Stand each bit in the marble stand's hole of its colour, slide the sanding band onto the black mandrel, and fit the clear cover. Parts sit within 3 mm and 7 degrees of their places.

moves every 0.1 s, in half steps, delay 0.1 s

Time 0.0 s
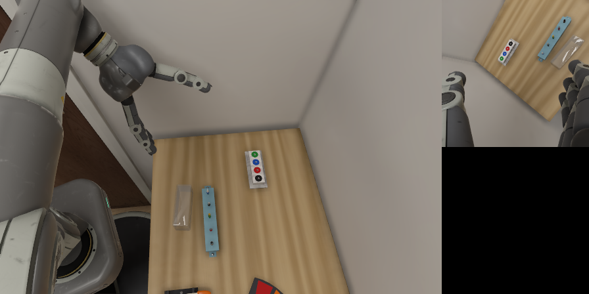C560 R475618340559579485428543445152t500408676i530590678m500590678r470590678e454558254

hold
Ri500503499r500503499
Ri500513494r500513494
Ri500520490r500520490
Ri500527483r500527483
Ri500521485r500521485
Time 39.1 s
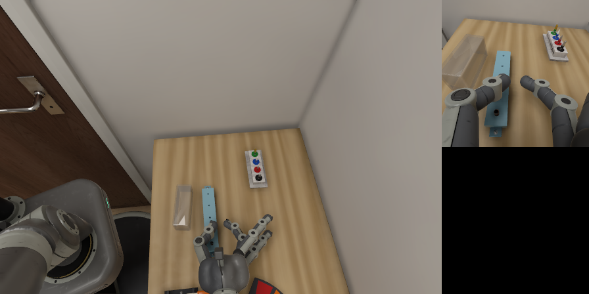C560 R501676287494544590600496508015t500480676i530623659m500518678r470625657e449565232

R481528465
R493524487
R500514498
hold
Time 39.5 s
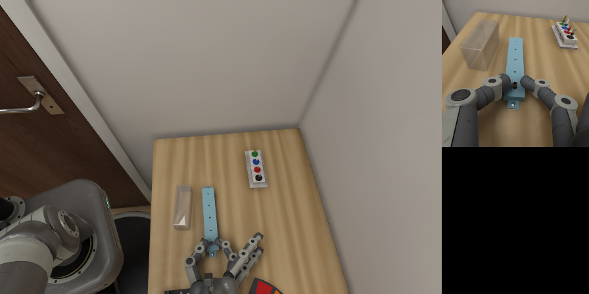C560 R496682279493542590599496510015t500480676i530623659m500518678r470625657e450569225

hold
hold
Rt500504500i500502498m500496500
hold
Rt500504500m500496500
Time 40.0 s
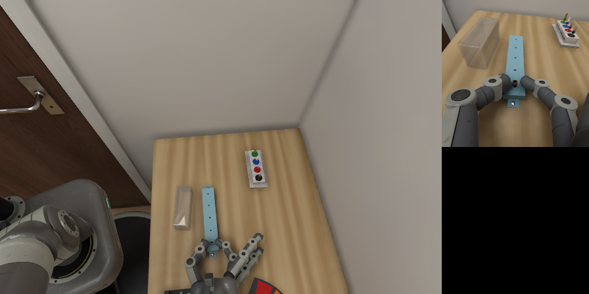C560 R496683279493542590599496510013t500481675i530623659m500517678r470625657e450569225

Rt500504500m500496500
Rt500504500m500496500
Rt500499500m500499500
Rt500502499i500501499m500495498r500499501
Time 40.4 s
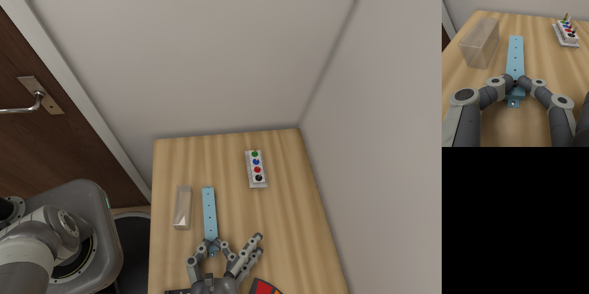C560 R496683279493542590599496510005t500485676i530622659m500514678r470625657e450569225

Rt500504498i500497502m500493496r500495504
R500494502i500494505m500493497r500492507
R500484502i500494505r500493506
R511472514t500505498i500496503r500492506
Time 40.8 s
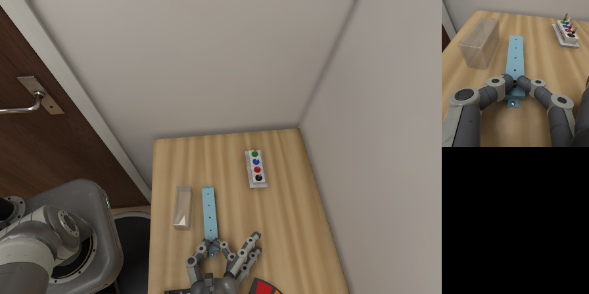C560 R496682279493542590599496510004t500485675i530616664m500512677r470620661e450569226

R528466537500502500500
R543466563i500498501r500496503
R554470577500504500500t500504499i500498501r500494504
R561474584500508500500i500497502
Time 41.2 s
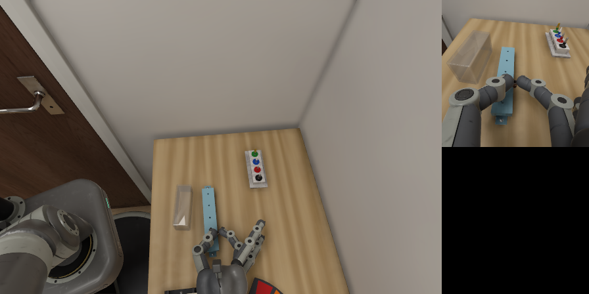C560 R502675287493543590599496509004t500485675i530612668m500512677r470612667e450565232

R562478588500508500500i500495503r500497502
R562482590502508498500r500498501
R564484590502508498500
R563488586500508500500i500497502r500498501
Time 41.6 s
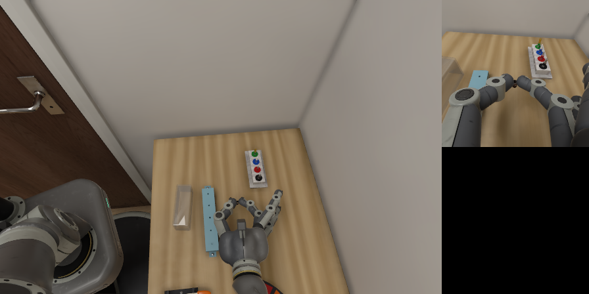C560 R516671306497542590600496505004t500485675i530607670m500512677r470608670e456564240

R561492584500508500500i500497502r500497501
R552498571500508498500
R536504550i500499500r500496502
R521506526
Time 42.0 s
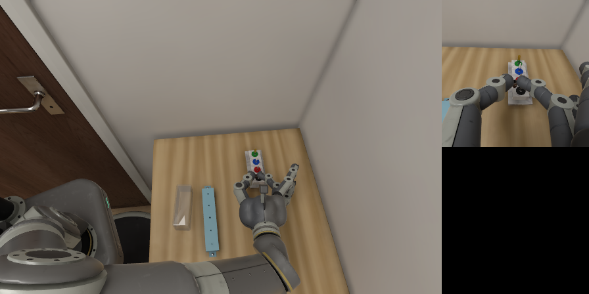C560 R529669324501542591600497501004t500485676i530604672m500512677r470604672e463567247

R510504508i500499500r500497502
Ri500497501
hold
hold
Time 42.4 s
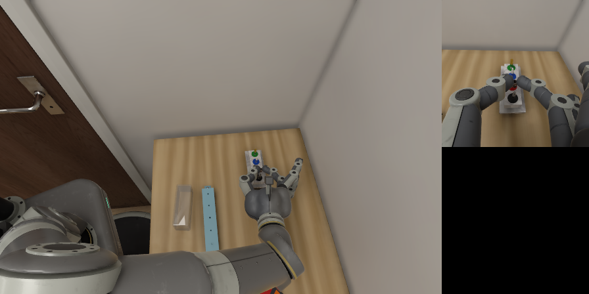C560 R531669328502543590600496500004t500485676i530602673m500512677r470601674e465568248

R502508498
R503516495
R504518497
R502514500e510512488
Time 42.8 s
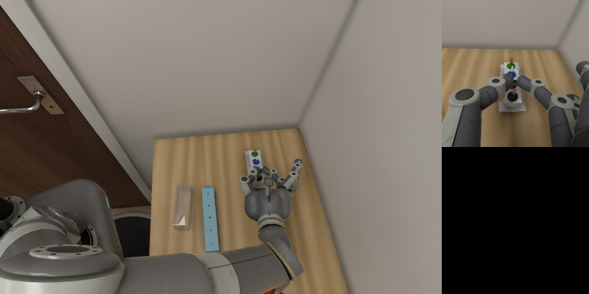C560 R532671327502542590600496499004t500485676i530600674m500512677r470600674e466569247

R498508500
R500504498
hold
hold
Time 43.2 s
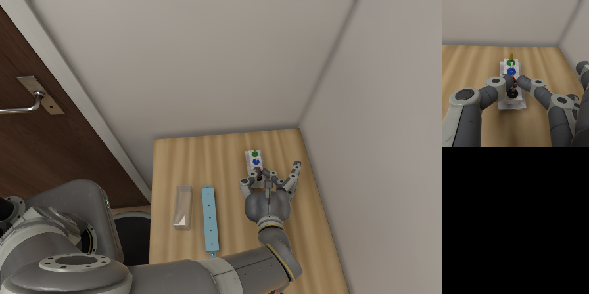C560 R532673327502542591600496499004t500485676i530600674m500512677r470600674e467570245

R498500500
R498502502
R500506502
R500508500
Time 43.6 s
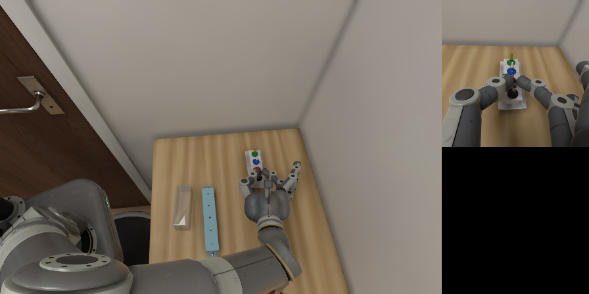C560 R532674327502543590600496499004t500485676i530600674m500512677r470600674e467570245

R500514500
R498518500
R498514500
R498508500
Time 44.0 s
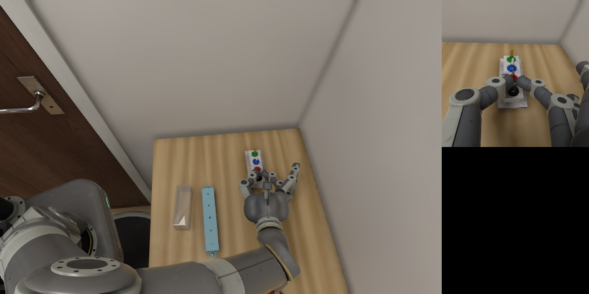C560 R532677327502542591600496499004t500485676i530600674m500512677r470600674e469572245

hold
hold
hold
Rt500502499m500497499
Rt500501500m500499500
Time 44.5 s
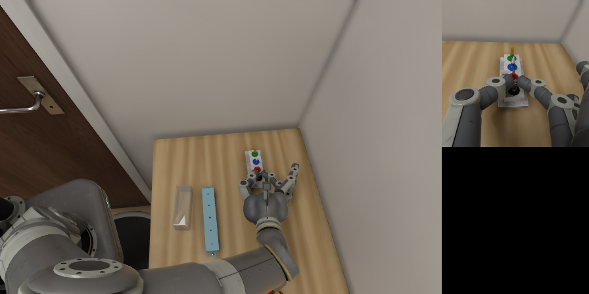C560 R532677327502543590600496499004t500485676i530600674m500512677r470600674e469573245

Rt500498500m500502500
Rt500497500m500503500
Rt500496500m500504500
Rt500492500i500507496m500508500r500507496
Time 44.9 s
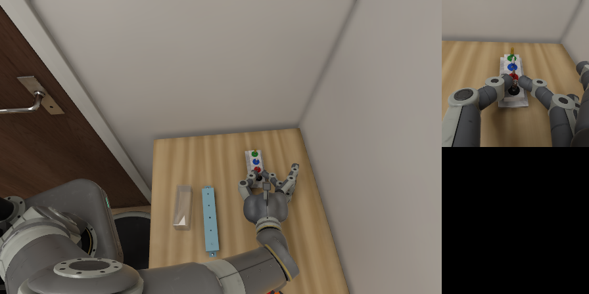C560 R532678327502543590600496499009t500483676i530600674m500515678r470600674e469573245

Rt500484500i500514492m500515500r500515490
Rt500478500i500519488m500522500r500516489
Rt500480500i500516489m500519500r500515489
Ri500510492r500510493
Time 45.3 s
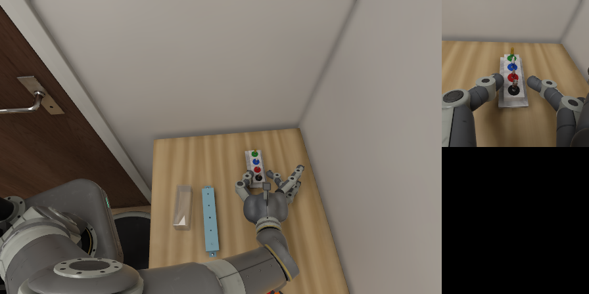C560 R532678328502543590600496499044t500466676i530616664m500533678r470615665e469573245

Ri500505495r500507494
Ri500503497m500502500
Rr500501499
Rr500503497
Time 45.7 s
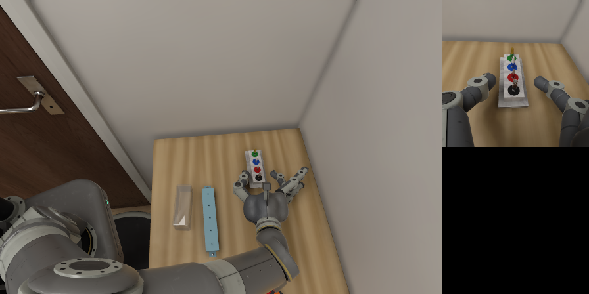C560 R532678328502543590600496499061t500457676i530623658m500541678r470620661e469573245

Rr500503497
Rr500505496
R496492499r500503497
R487480494
R464472484498498500500r500505496
R438474473494494499500r500505496
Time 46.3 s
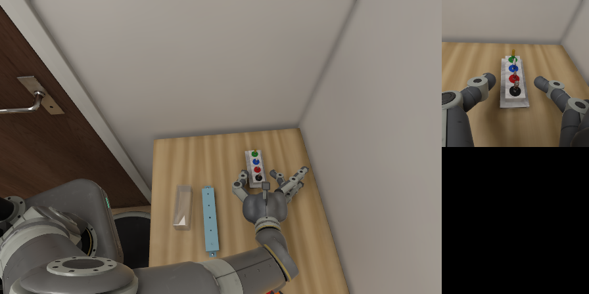C560 R530675327502543590600496499061t500456676i530624657m500541678r470620661e467571245

R418478467491492498500
R410480464489490498500r500503497
R407482463487488498500
R407484461485486499500
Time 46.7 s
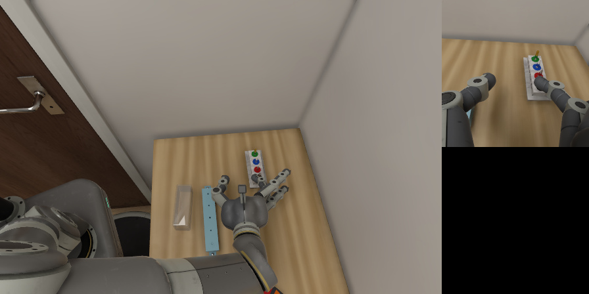C560 R514670320499548588600494504061t500456676i530624657m500541678r470624658e453560248

R407486461485484499500
R407488463485486499500
R407492463487488498500
R412494464491490498500
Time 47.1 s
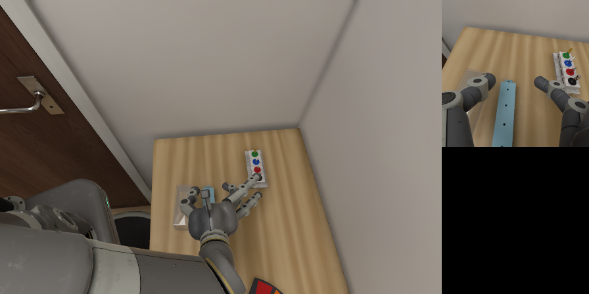C560 R493667311493558581599493514061t500456676i530624657m500541678r470625657e436550257

R427498469494492499500
R449504479
R471506489
R489504494
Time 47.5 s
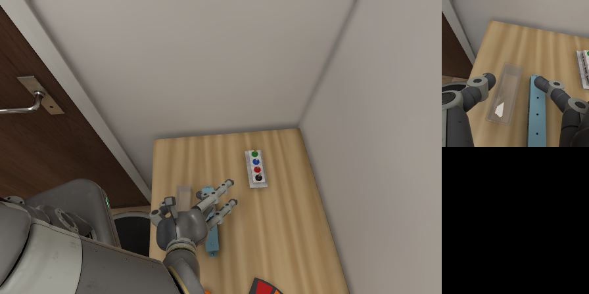C560 R477667305490562578598492518061t500456676i530624657m500541678r470625657e424546265

hold
hold
R500514500
R498528500
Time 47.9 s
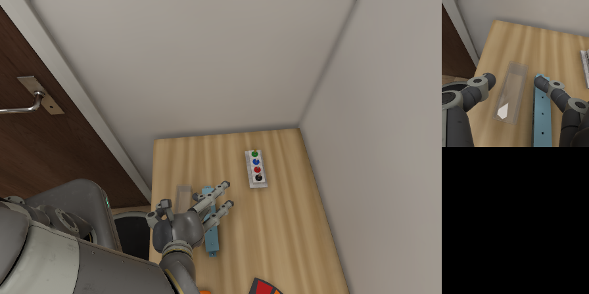C560 R476668304489562578598493519061t500456676i530624657m500541678r470625657e424546265

R500536500
R500540500500500500500
R498536500
R500524500
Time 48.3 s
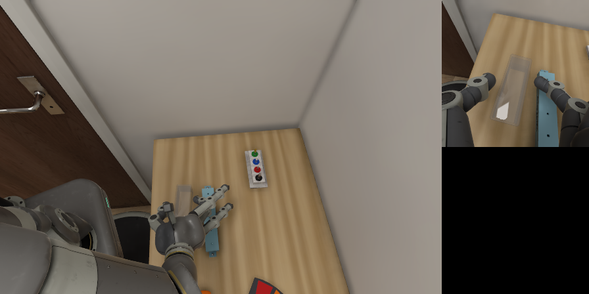C560 R475675304489561578598493519061t500456676i530624657m500541678r470625657e431549258

R500512500
hold
hold
hold
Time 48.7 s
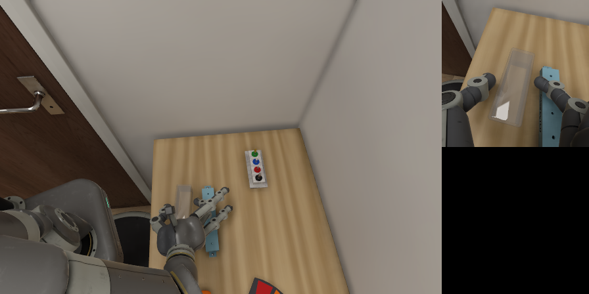C560 R475679304489561578598493519061t500456676i530624657m500541678r470625657e435550255

Rt500505500m500495500
hold
Rt500505500m500495500
Rt500505500m500495500
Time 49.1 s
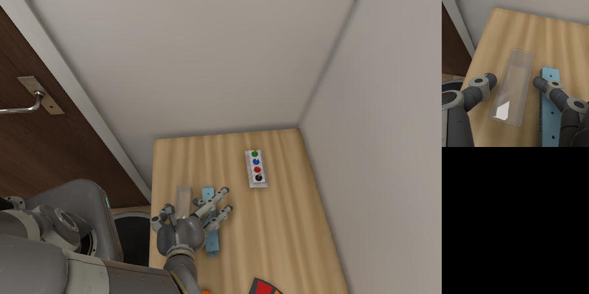C560 R475679304489562578598493519055t500459676i530624657m500538678r470625657e434550256

Rt500505500m500495500
Rt500505500m500495500
Rt500505500m500495500
Rt500505500m500495500
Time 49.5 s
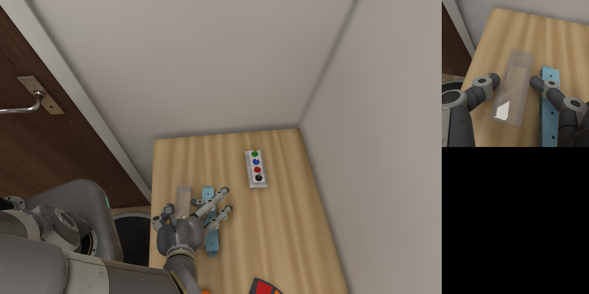C560 R475678304489562578598493519045t500464676i530624657m500532678r470625657e434550256

Rt500503499m500496499r500499501
Rt500507498i500495505m500489497r500494505
Rt500511497i500493506m500482495r500493506
Rt500511497i500493506m500482495r500492506
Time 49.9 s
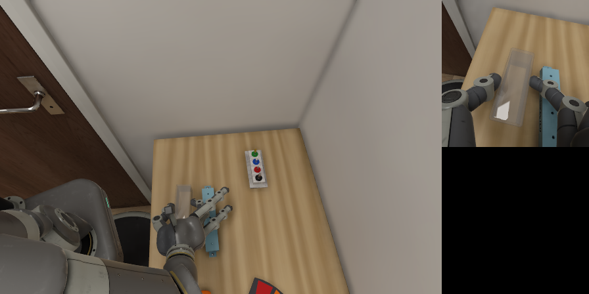C560 R475679304489562578598493519042t500466676i530624658m500531678r470623658e434550256

R503492504t500512497i500492506m500481495r500492506
R507476507i500492506r500492506
R525464516i500492506r500492505
R548460529500498500500i500492505m500482494r500492505
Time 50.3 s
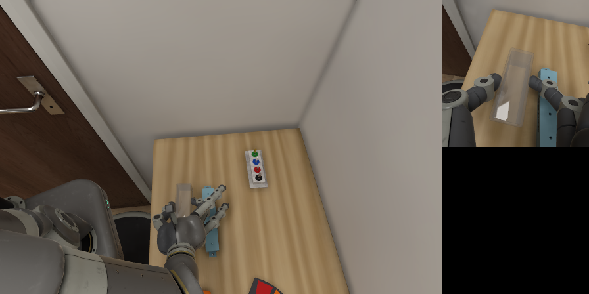C560 R476676305489562578598493519040t500467676i530614666m500530678r470613666e433549258

R567464540500496500500i500492505r500492505
R576468547502496500500r500492505
R578474548502496500500i500494503r500492505e542516484
R580480548502496500500r500493503e549520480
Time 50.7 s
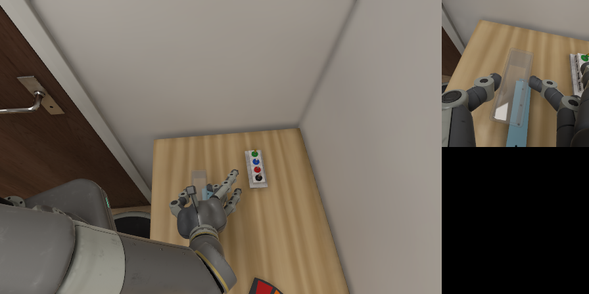C560 R490668313487562577597493522040t500467676i530605672m500530678r470603672e435550260

R583482549i500496502e554522486
R583484551502498498500i500496502r500497501
R583486549500496498500
R583490549500496500500
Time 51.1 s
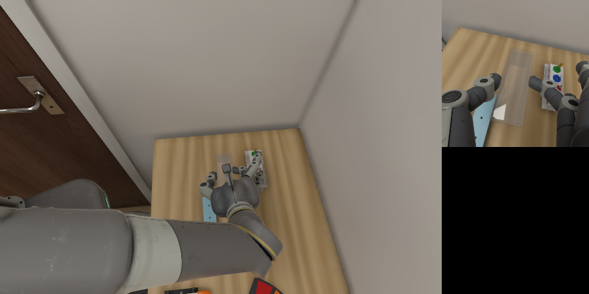C560 R508664324484561577597493525040t500467676i530599675m500530678r470596675e447555257

R580494548502498500500i500497501r500499501
R576496545502498498500
R562500537
R542506527
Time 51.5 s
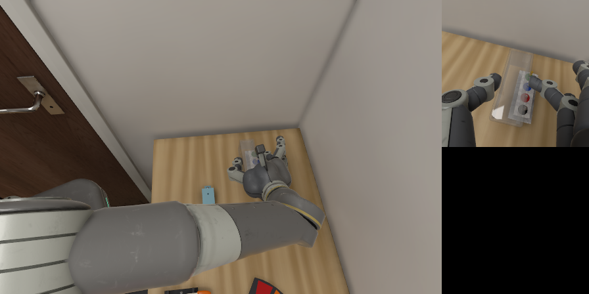C560 R525662335481561577596494529040t500467676i530595676m500530678r470596676e462563257

R523506514
hold
R502500500
hold
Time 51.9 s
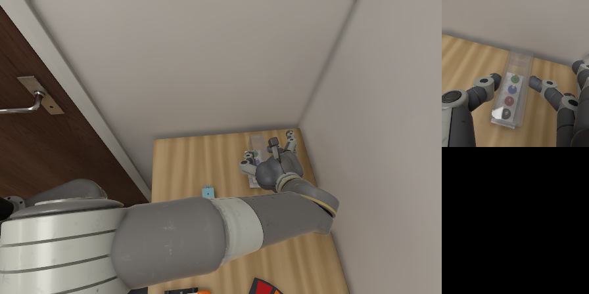C560 R531663339481561577596493529040t500467676i530595676m500530678r470595676e467566258

hold
R498516498498502498500
R498532500498506498500
R498536500
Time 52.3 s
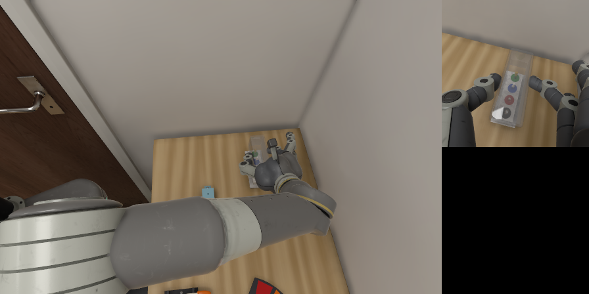C560 R531666339483562577596492527040t500467676i530595676m500530678r470595676e467566258

R500532498498502500500
R500518498
R500506500
hold
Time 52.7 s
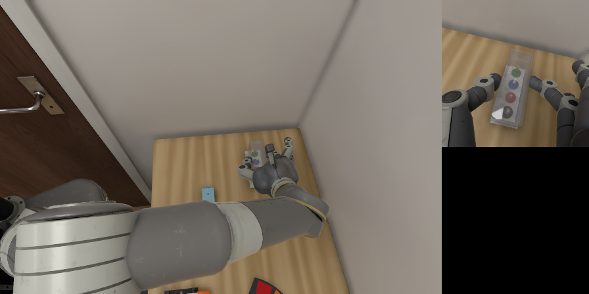C560 R531671339484563576596493526040t500467676i530595676m500530678r470595676e469568258

hold
R500502498506500501500
R499504496513498502500
R501502494511498502500
hold
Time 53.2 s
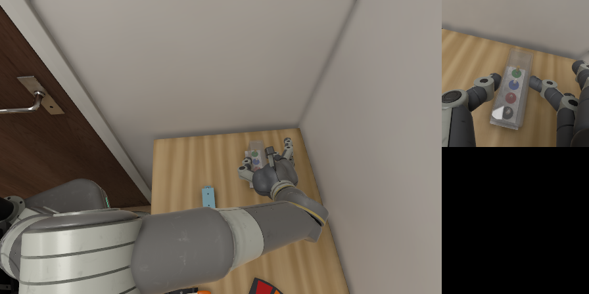C560 R531672338483559579596492526040t500467676i530595676m500530678r470595676e470569256

hold
hold
R500498502496502499500
R501494504491502496500
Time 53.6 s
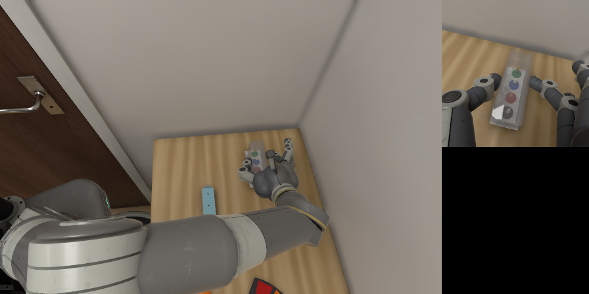C560 R531672338483558580596492526040t500467676i530595676m500530678r470595676e471570255

hold
R500498500496500499500
hold
hold
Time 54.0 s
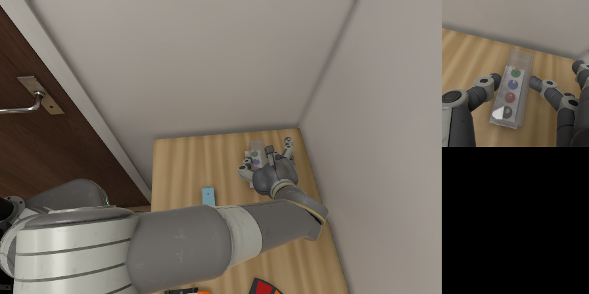C560 R531671338485562577596492526040t500467676i530595676m500530678r470595676e469568257

R498502500
R498504500498500502500
R498506500
R498510500
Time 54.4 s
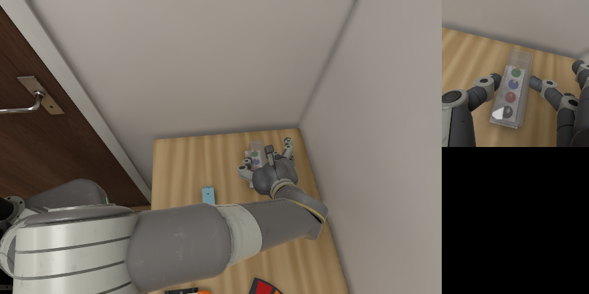C560 R531671339484562577596493526040t500467676i530595676m500530678r470595676e469568258

R500516498
R500520500
R500518500
R500512500
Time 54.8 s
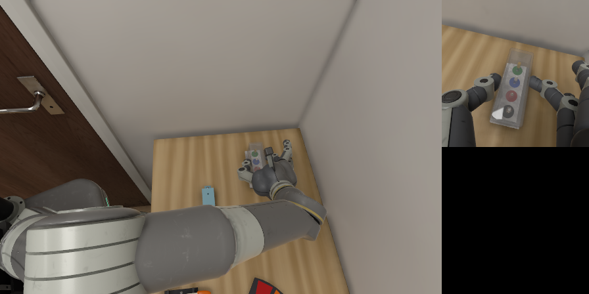C560 R531675339484562577596493526040t500467676i530595676m500530678r470595676e471569257

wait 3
Rt500506499m500490498
Rt500499500m500499500
Rt500498500m500501500
Rt500497500m500503500
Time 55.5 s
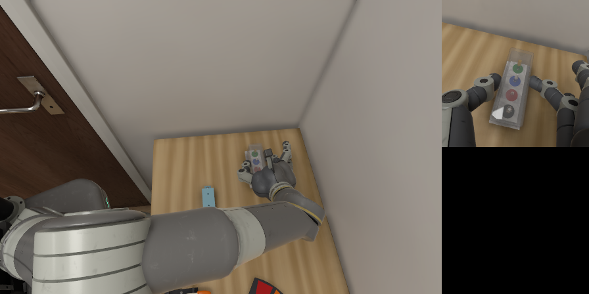C560 R531676339484562577596493526042t500465676i530595676m500531679r470595676e472570257

Rt500497500m500503500
Rt500493500i500509496m500508500r500508496
Rt500493500i500517491m500509500r500517491
Ri500517490r500517490
Ri500515490r500514490
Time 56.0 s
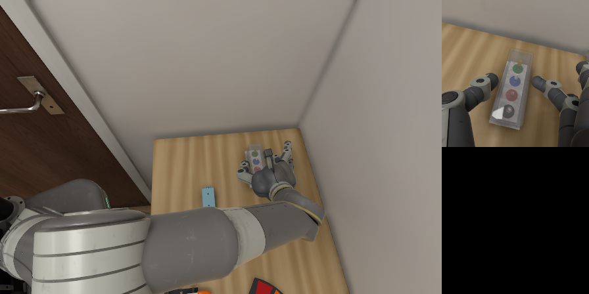C560 R531676339484562577596493526055t500460676i530603672m500538679r470603673e472570257

Rt500498500i500514490r500510492
Ri500511492r500511491
Rr500508493
R500492500i500503497r500505496
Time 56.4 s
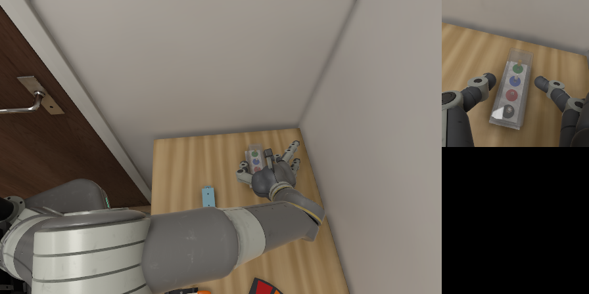C560 R531676339484562577596493526062t500457676i530622660m500542678r470619662e472570257

R500476498r500503498
R502458487
R505442471
R509438453
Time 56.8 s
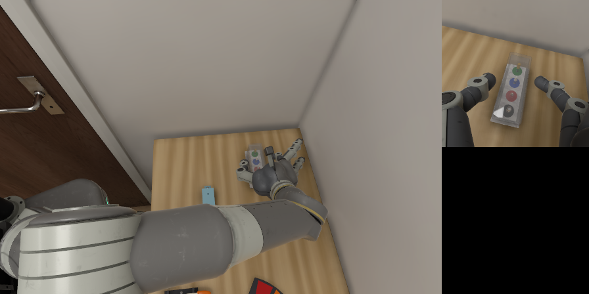C560 R531671338484562577596493526062t500456676i530624657m500542678r470625657e469568257

R513442439
R515450432
R515456432
R512462447
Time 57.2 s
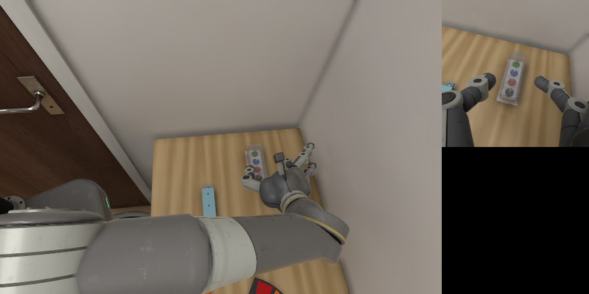C560 R534658325485562577596493525062t500456676i530625657m500542678r470625657e462563255

R506470468
R503480485
R501492496
hold
